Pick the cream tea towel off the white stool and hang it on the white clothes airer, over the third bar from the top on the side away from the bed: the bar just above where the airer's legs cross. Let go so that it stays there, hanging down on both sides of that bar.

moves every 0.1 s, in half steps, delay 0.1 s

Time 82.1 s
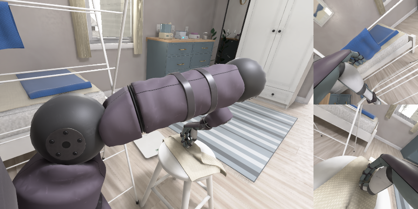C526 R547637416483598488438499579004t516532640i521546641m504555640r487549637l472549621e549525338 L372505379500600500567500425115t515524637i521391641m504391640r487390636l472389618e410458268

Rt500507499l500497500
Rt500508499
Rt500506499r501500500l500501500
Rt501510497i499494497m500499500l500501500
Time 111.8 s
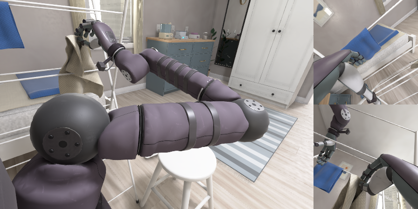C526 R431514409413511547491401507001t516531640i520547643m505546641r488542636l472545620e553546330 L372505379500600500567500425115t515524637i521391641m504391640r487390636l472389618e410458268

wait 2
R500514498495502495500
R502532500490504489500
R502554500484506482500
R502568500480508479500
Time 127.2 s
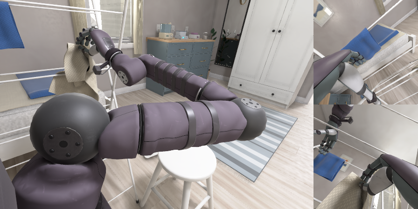C526 R429520413417519553486402514001t515531640i520547643m505546641r488542636l472545620e553547331 L372505379500600500567500425115t515524637i521391641m504391640r487390636l472389618e410458268

R472464530510498511500
R479478520506498508500
hold
hold
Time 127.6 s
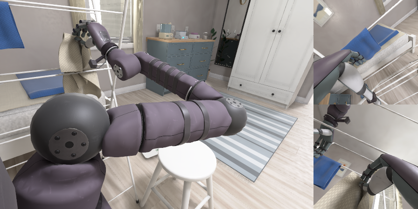C526 R425515418415512552491401508001t516531640i520547643m505546641r488542636l472545620e549551341 L372505379500600500567500425115t515524637i521391641m504391640r487390636l472389618e410458268

hold
hold
hold
hold
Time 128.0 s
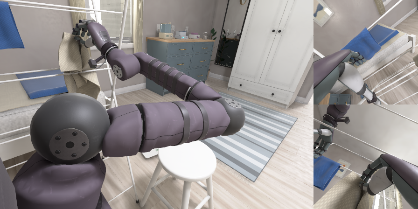C526 R424514418415511552492401508001t516531640i520547643m505546641r488542636l472545620e548552342 L372505379500600500567500425115t515524637i521391641m504391640r487390636l472389618e410458268

hold
hold
hold
hold
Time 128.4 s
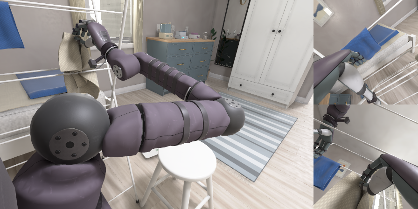C526 R424514418415511552492401508001t516531640i520547643m505546641r488542636l472545620e548552342 L372505379500600500567500425115t515524637i521391641m504391640r487390636l472389618e410458268

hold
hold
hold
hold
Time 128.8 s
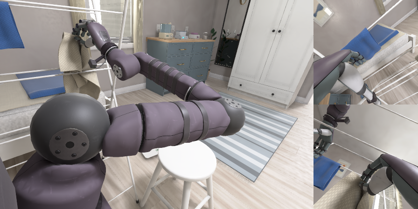C526 R424514418415511552492401508001t516531640i520547643m505546641r488542636l472545620e548552342 L372505379500600500567500425115t515524637i521391641m504391640r487390636l472389618e410458268

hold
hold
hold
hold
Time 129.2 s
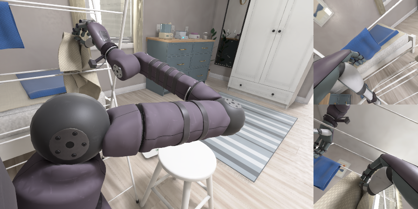C526 R424514418415511552492401508001t516531640i520547643m505546641r488542636l472545620e548552342 L372505379500600500567500425115t515524637i521391641m504391640r487390636l472389618e410458268

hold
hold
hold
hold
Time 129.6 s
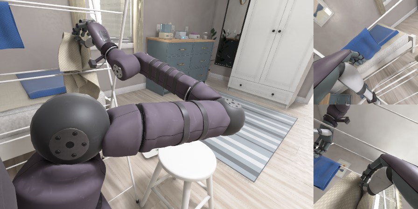C526 R424514418415511552492401508001t516531640i520547643m505546641r488542636l472545620e548552342 L372505379500600500567500425115t515524637i521391641m504391640r487390636l472389618e410458268

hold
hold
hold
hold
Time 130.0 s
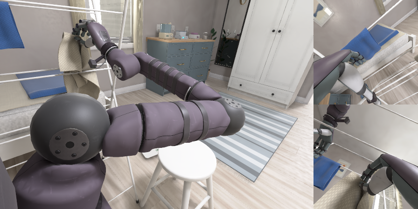C526 R424514418415511552492401508001t516531640i520547643m505546641r488542636l472545620e548552342 L372505379500600500567500425115t515524637i521391641m504391640r487390636l472389618e410458268

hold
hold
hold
R501514496495500495500
